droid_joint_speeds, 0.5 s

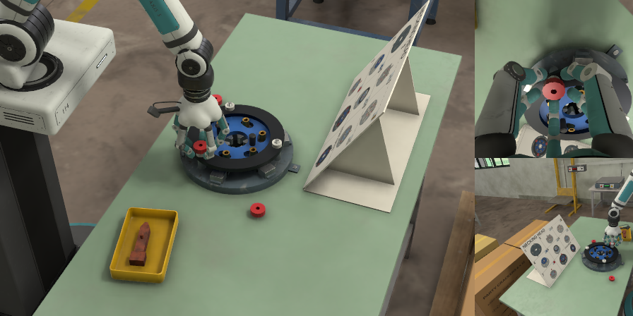R joints -8 20 133 0 27 -56, 435 56 888, 0 0 -100, 43 90 0, 44, tips 0 -30 146, 28 -9 147, 18 24 146, -17 24 146, -29 -9 146. Torso joints 698. Base. Camera 963 -1196 2108, -24 69 -68, 95 31 -2

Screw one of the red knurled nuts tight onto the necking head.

[0.00, -0.01, 0.01, 0.01, -0.01, 0.29, 0.92, 0.000, 0.031, -0.014, -0.041, 0.012, -0.022, -0.025, -0.036, -0.022, 0.024, -0.036, -0.022, 0.039, 0.013, -0.020, 0.000, 0.000, 0.000, 0.000]
